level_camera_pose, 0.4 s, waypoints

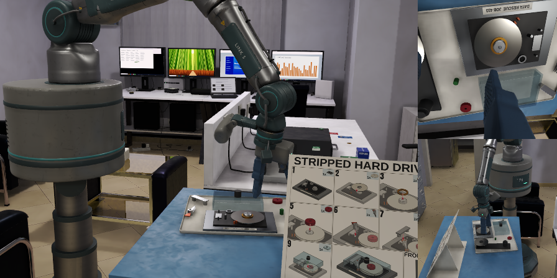R 131 373 1052, -10 98 17, -89 -17 42, 85. Base. Camera 450, 0 22 98, 100 -1 0
R533593513490598517411483542085 B500500500

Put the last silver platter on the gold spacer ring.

R553596496482597483402483505085
